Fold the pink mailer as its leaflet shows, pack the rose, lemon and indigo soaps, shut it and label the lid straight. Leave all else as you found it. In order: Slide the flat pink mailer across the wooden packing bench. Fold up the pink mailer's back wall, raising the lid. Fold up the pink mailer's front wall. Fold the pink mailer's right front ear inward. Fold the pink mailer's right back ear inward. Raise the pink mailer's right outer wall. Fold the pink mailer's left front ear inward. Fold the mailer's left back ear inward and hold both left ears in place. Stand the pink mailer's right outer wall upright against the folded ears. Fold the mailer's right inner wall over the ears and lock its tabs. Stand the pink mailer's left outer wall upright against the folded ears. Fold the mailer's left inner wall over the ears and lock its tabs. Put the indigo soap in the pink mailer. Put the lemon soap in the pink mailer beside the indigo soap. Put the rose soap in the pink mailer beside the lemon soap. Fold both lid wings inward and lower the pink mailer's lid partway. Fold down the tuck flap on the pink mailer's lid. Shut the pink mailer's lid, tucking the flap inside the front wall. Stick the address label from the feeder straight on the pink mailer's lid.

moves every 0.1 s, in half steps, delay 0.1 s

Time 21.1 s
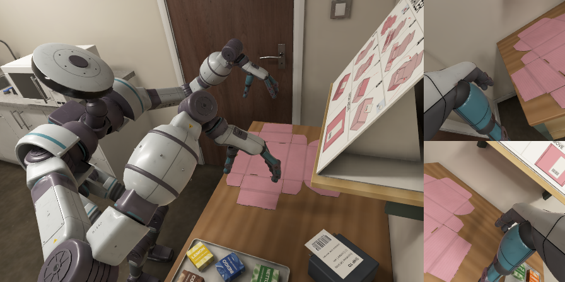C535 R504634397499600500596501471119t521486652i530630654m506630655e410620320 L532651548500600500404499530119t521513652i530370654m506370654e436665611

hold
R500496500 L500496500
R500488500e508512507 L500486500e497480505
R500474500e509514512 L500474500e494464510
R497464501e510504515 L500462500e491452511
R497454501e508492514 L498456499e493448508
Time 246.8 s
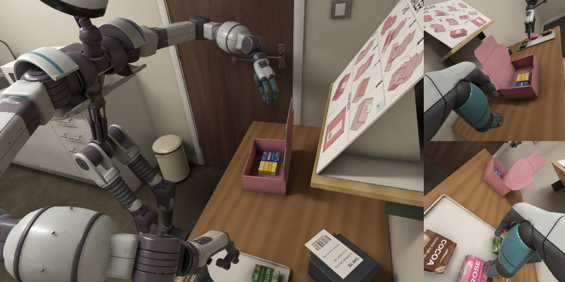C535 R478665336526596487554497584043t521515653i521601655m509554593e348579336 L536638510507597476474525593036t521470653i530413655m505414654e468582643

R488504470
hold
hold
hold
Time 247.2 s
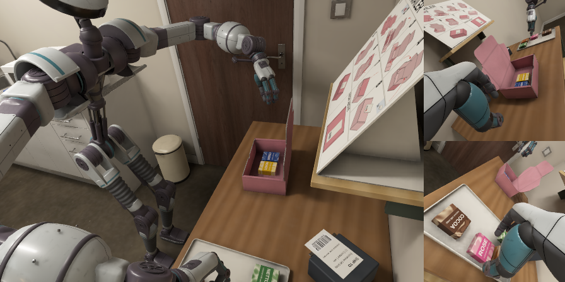C535 R474667327528595488544499590043t521515653i521601655m509554593e348580336 L536638510507597476474525593036t521470653i530413655m505414654e468582643

hold
hold
R502502501
hold
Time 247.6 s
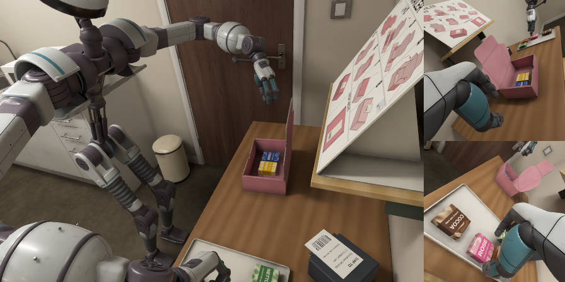C535 R474666327528595487544499590043t521515653i521601655m509554593e348580336 L536638510507597476474525593036t521470653i530413655m505414654e468582643

hold
hold
R499516502
R501532503
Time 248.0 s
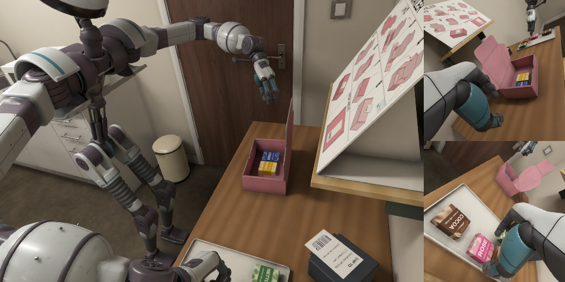C535 R474667327528595487544499590043t521515653i521601655m509554593e349580336 L536638510507597476474525593036t521470653i530413655m505414654e468582643

R501538503
R502530501
R499528502
R499524502
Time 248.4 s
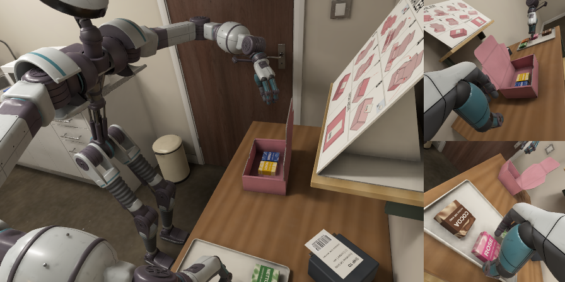C535 R474673327528595487544499590043t521515653i521601655m509554593e350583336 L536638510507597476474525593036t521470653i530413655m505414654e468582643

R499516502
hold
hold
hold
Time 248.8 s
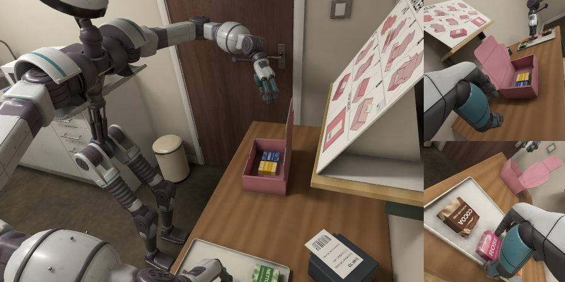C535 R474676328528595487544500590043t521514653i521601655m509554593e350584336 L536638510507597476474525593036t521470653i530413655m505414654e468582643

R501502498502500501500t501502500i500498500
Rt501505500i500495500
Ri500495500
Rt500505500i500495500
Ri500495500
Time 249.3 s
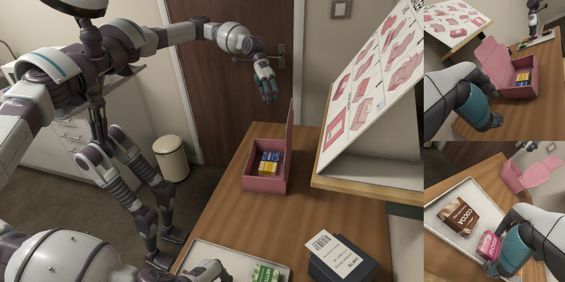C535 R474676327528595487544499590039t521516653i521597655m509554593e351584336 L536638510507597476474525593036t521470653i530413655m505414654e468582643

Ri501495500
Rt501505500i501495500
Ri501495500
Rt501501500i499500500
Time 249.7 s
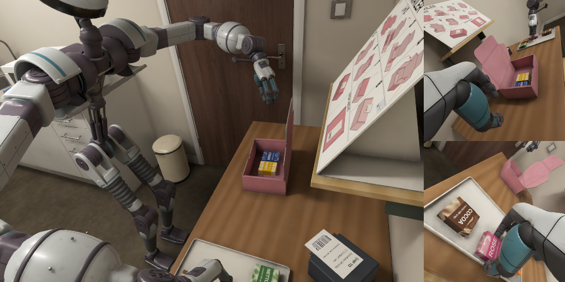C535 R474676327527595487544500590036t520517653i522592655m509554593e351584336 L536638510507597476474525593036t521470653i530413655m505414654e468582643

Rt501507499i500494499m500500499
Rt501515499i501488498m500500496
Rt502520498i503483497
Ri502485497m500500496
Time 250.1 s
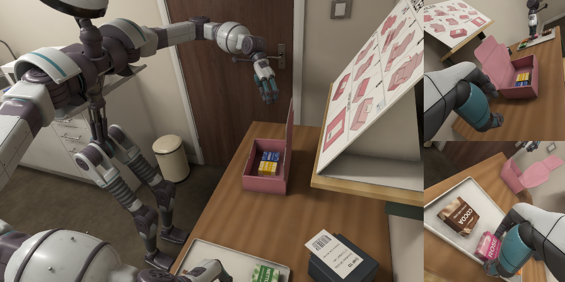C535 R474676327527595487544500590034t521518653i522590654m509554590e351584336 L536638510507597476474525593036t521470653i530413655m505414654e468582643

Rt502521497i502483497m500500496
Rm500500496
Rm500500496
Rm500500496
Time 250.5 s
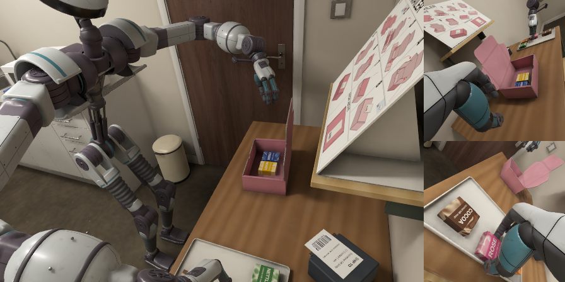C535 R474676327527595487544500590033t521518653i522590655m509554585e351584336 L536638510507597476474525593036t521470653i530413655m505414654e468582643

hold
Rm500500496
R501492503
R502478504
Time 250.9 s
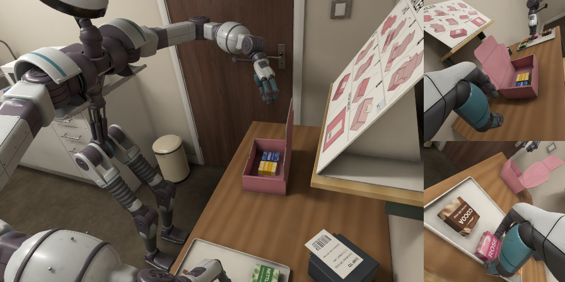C535 R474676327527595487544500590033t521518653i522590655m509554580e351584336 L536638510507597476474525593036t521470653i530413655m505414654e468582643

R508448514500506500500m500502499
R515426530501512498500e479466497
R526434559502524497500e479466497
R536460584502532497500e485474498
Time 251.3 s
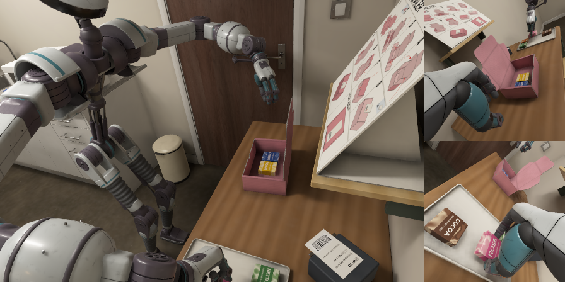C535 R476665331527595486549499587034t521519653i522590655m509556579e348580336 L536638510507597476474525593036t521470653i530413655m505414654e468582643

R542482599502536497500e501482498
R547486597502536497500
R542488590502536497500
R538490585502532497500
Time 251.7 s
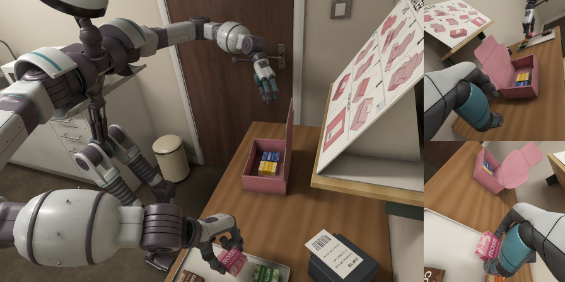C535 R485661350524595480570497572034t521519653i522590655m509556579e348576336 L536638510507597476474525593036t521470653i530413655m505414654e468582643

R534488580501530494500
R534490580501530494500e527514502
R536488581502530497500e532538505
R538490585502534497500
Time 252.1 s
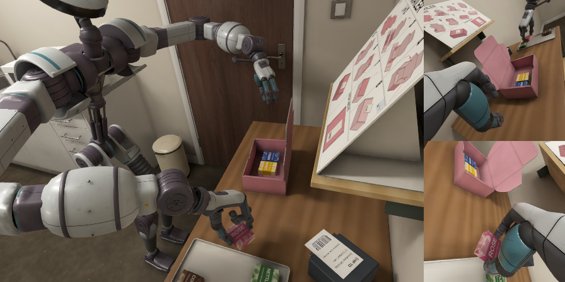C535 R492659367522594476584495555034t521519653i522590655m509556579e353574336 L536638510507597476474525593036t521470653i530413655m505414654e468582643

R546486592500538496500
R546488596501538494500
R546486599501538494500
R542490599500538496500e597536524
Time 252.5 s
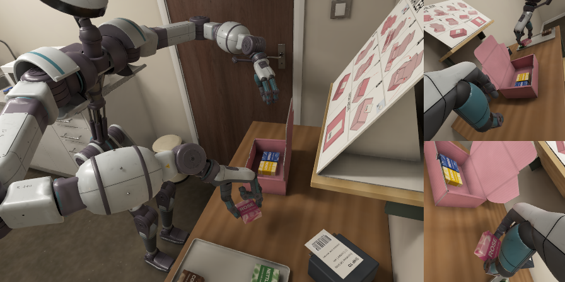C535 R500656385517594472595492532034t521519653i522590655m509556579e365583338 L536638510507597476474525593036t521470653i530413655m505414654e468582643

R541492600502540497500e607534531
R539494599502540497500e613536541
R538496601500538496500e617538550
R537496603499538497500e621536559
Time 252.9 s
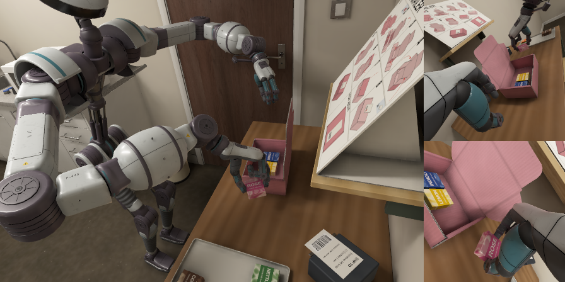C535 R508654405511595470599489504034t521519653i522590655m509556579e386591344 L536638510507597476474525593036t521470653i530413655m505414654e468582643

R535502602499538497500e623538570
R538506601500538500500e624536582
R538520594502536504500e616536587
R539550564504526514500e590534576
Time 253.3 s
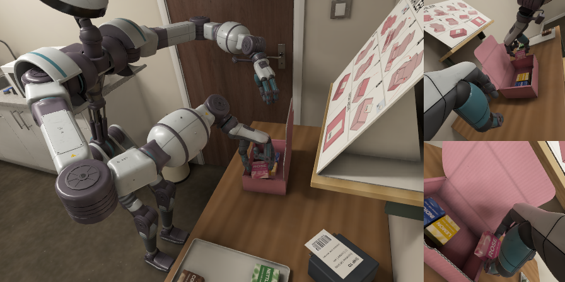C535 R515655426505595469597488478034t521519653i522590655m509556579e410598357 L536638510507597476474525593036t521470653i530413655m505414654e468582643

R533578531505514524500e557534557
R519560507505506519500t501519497i503482496
hold
R498500499
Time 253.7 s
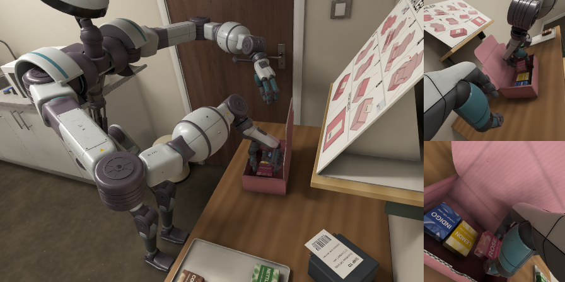C535 R520667432490595472595501468034t521519653i522590655m509556579e423605370 L536638510506597476474525593036t521470653i530413655m505414654e468582643

hold
hold
hold
R503500499
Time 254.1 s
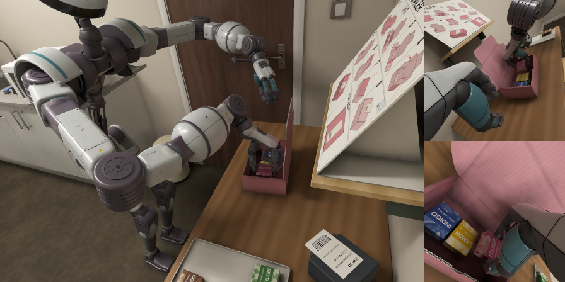C535 R520666432490595472595500468034t521519653i523590655m509556579e423605370 L536638510507597476474525593036t521470653i530413655m505414654e468582643

hold
hold
hold
R500512500
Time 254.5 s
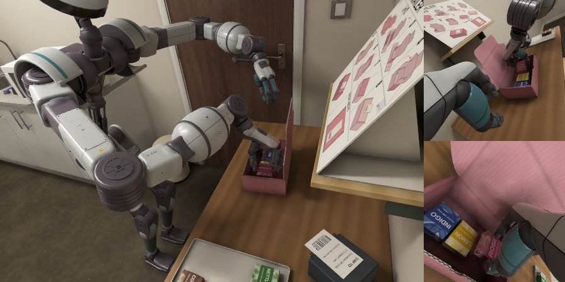C535 R520666432490595472595500468034t521519653i523590655m509556579e423605370 L536638510507597476474525593036t521470653i530413655m505414654e468582643

R499524497
R498534496499502502500
R498530496
R498526499
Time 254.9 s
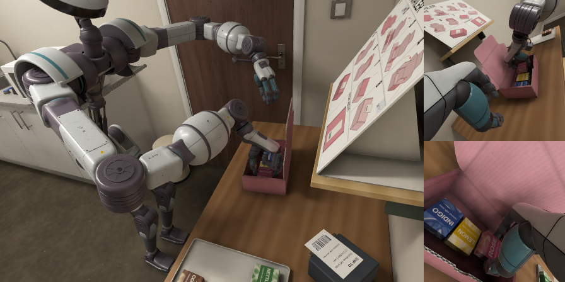C535 R520671432489595472595501467034t521519653i523590655m509556579e422607370 L536638510507597476474525593036t521470653i530413655m505414654e468582643

R499522502
R499520502e501504503
R500520500e499502502
R501512498
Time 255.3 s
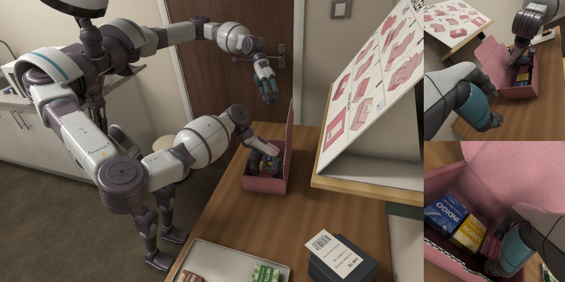C535 R520676432489595471594501467034t521519653i523590655m509556579e422609371 L536638510507597476474525593036t521470653i530413655m505414654e468582643

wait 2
R500504500
Rt501515499i502487498
Rt500505500i500495500
Rt500499500i500501500
hold
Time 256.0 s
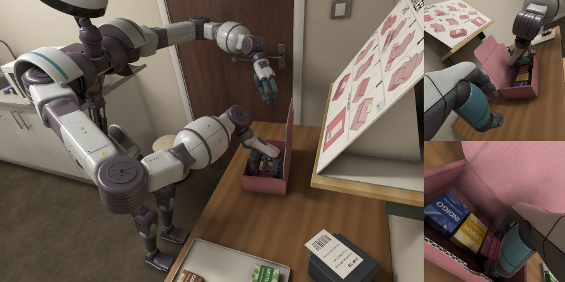C535 R520676432490595471594500467035t520518653i522590655m509556579e422609371 L536638510507597476474525593036t521470653i530413655m505414654e468582643

Rt500499500
Ri500501500
Rt501497500i500503500
Rt501494500i500509500m500499504
